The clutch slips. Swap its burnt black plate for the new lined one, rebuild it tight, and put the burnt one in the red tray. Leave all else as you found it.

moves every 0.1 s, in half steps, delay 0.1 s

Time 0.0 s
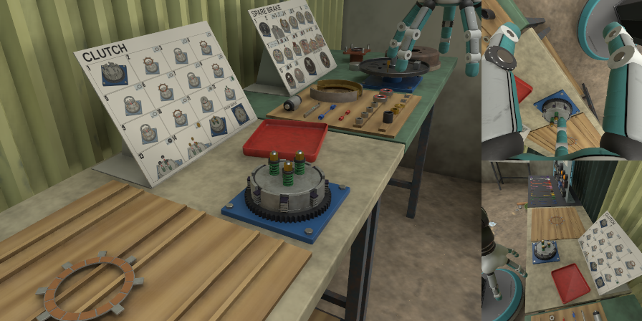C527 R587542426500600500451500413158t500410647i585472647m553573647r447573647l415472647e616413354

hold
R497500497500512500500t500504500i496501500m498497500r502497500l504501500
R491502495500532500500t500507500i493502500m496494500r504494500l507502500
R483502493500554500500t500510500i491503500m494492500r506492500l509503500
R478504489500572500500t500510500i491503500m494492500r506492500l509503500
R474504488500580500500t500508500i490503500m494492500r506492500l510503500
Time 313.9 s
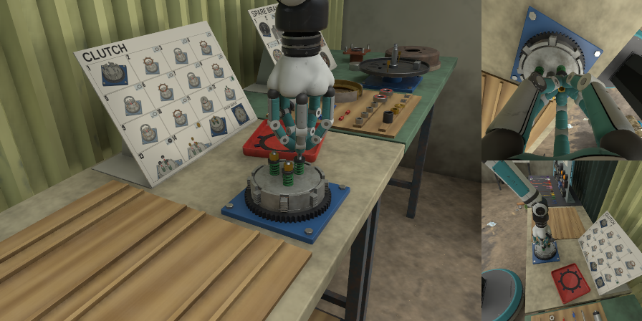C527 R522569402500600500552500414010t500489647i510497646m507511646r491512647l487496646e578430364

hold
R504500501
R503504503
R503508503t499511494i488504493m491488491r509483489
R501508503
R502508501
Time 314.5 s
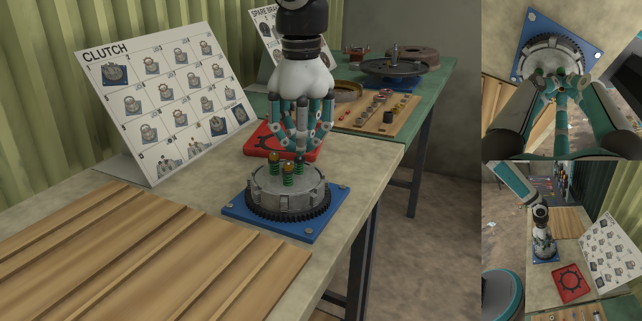C527 R522570402500600500552500414010t500489647i510497646m507511646r491512647l487496646e578431364

R502510501
R502508501
R503508499
R503506499
R502498501
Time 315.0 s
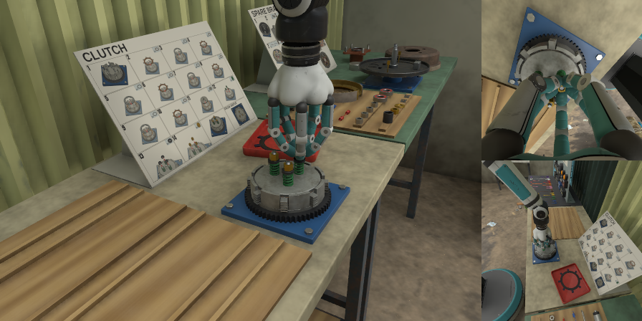C527 R522573402500600500552500414010t500489647i511497647m508510646r491512647l487496646e576432365

R503498499l514508491
hold
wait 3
R503498499500514500500
R503498499500534500500t499513492i486505491m489487489r511481486l516509488
R503498499500558500500t499513492i485505491m488487489r512481486
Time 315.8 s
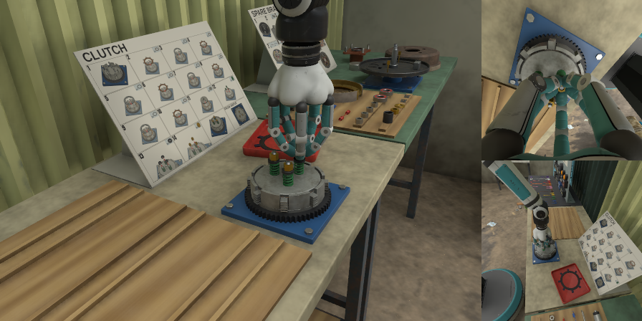C527 R522573402500600500548500412010t500489647i511497647m508510646r491512647l487496646e577432365

R501498498499576502500t499513492r511481486l517509488
R501498498499592502500t499513492
R501498498500602500500
R500498500498604499500
R500498500500606500500
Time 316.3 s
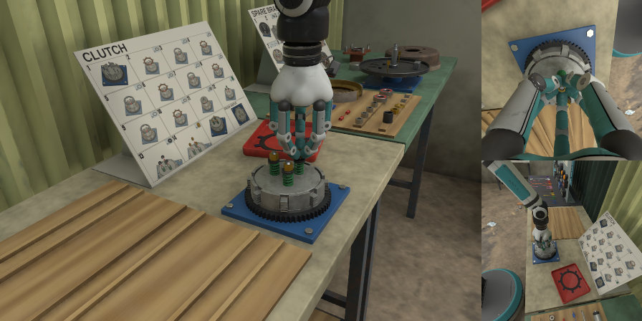C527 R522573402500600500478500402009t500489647i511496647m508510646r492512647l488496646e577432365

R500498500500606500500i486507491m487488489l517507489
R500498500500606500500
R500498500499606502500
R500498500499606502500
R499498502500608500500
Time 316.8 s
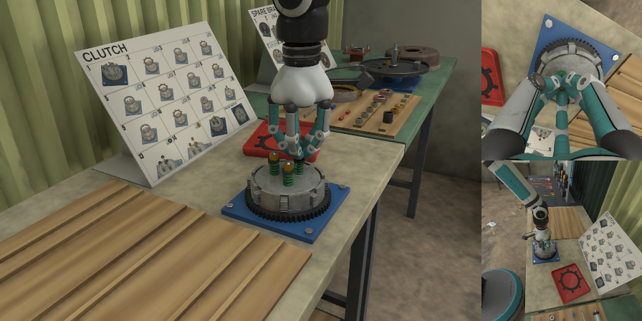C527 R522573402500600500407500463009t500489647i511496647m508510646r492512647l488496646e577432365

R499498502500608500500
R499498502500606500500
R499498502500606500500
R501498503500606500500
R501498503502606501500
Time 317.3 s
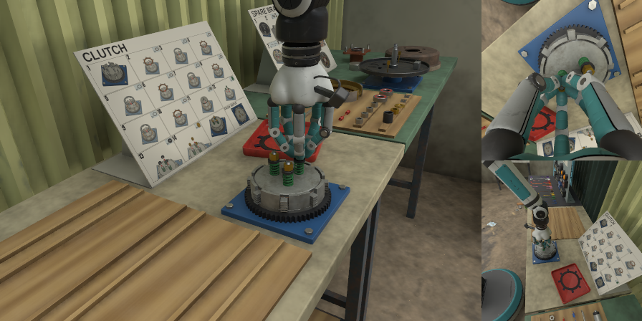C527 R522573402500600500418501557009t500489647i511496647m508510646r492512647l488496646e576432365

R501498504502606501500
R501498504499606502500
R503498503499606502500m486488489
R503498503500606500500
R503498503500606500500
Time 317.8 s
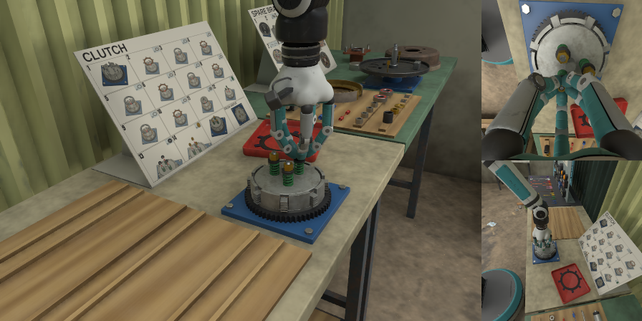C527 R521573402500600500501500600009t500489647i511496647m508510646r492512647l488496646e576432365

R503498503500606500500
R503498503500606500500
R504500501500606500500
R506498502500606500500
R506498502500606500500
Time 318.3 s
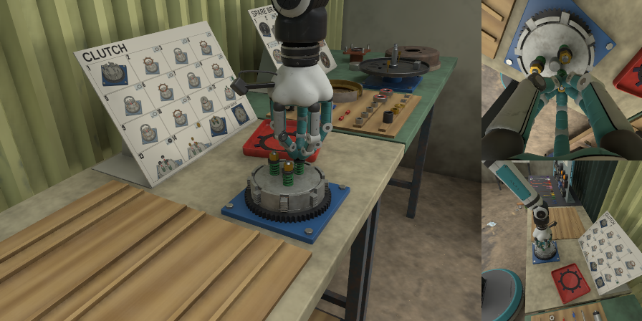C527 R521573402500600500583500555009t500489647i511497647m508510646r492512647l488496646e576432365

R504500501500606500500
R504498499500606500500
R504498499500580500500
R504500499500538500500
hold
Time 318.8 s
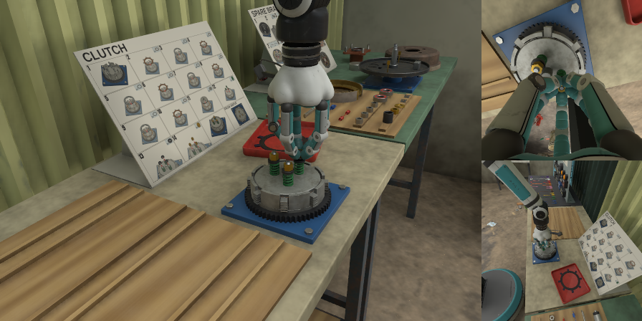C527 R521573402499600500595501468009t500489647i511497647m507510646r492512647l488496646e577432365

hold
R503498499501496498500t500509495i490505494m490492493r507486491l512506493
R503498499501494498500t500503499i497501498m497497498r502496498l504502498
R503500499500490500500t500499500i501500500m501500500r500501500l499500500
R504500499500484500500
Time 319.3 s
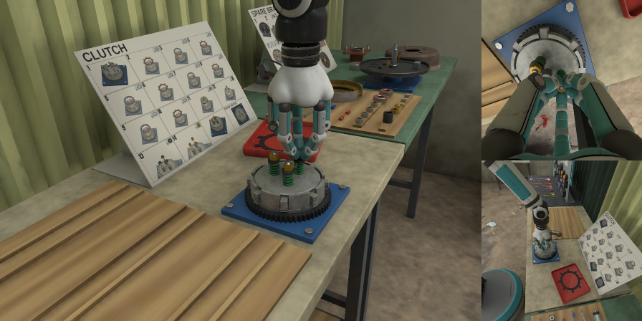C527 R521573402500600500594500465011t500489647i511497647m508511646r491512647l487496646e576432365

R504500499498468499500t500499499m500501499r500500499
R503500499498448499500i501500499r499500499l499500499
R503500499500424500500t500498499i503499499m502503499r498503499l497500499
R503498499500406500500t500494499i506498499m503504500r497504500l495499499
R502498501499398502500i506497500m503504501r498503501
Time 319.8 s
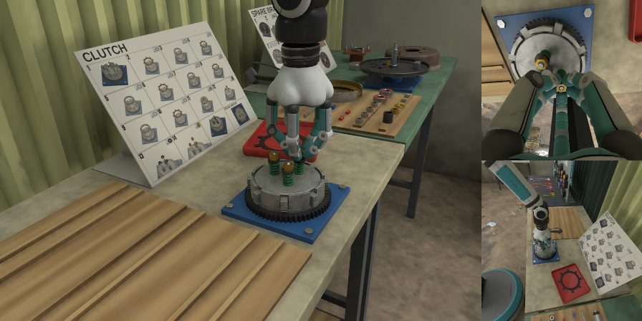C527 R522573402500600500600500504015t500485647i514496646m509512646r490513646l485494646e576432365

R501498503499396502500i504498500m501502501r499500501l498500501
R502498501500394500500t500500501i501499500r501499500l500500501
R502498501500394500500l501501501
R502500501500396500500t500501500i499501500
R502500501499396502500
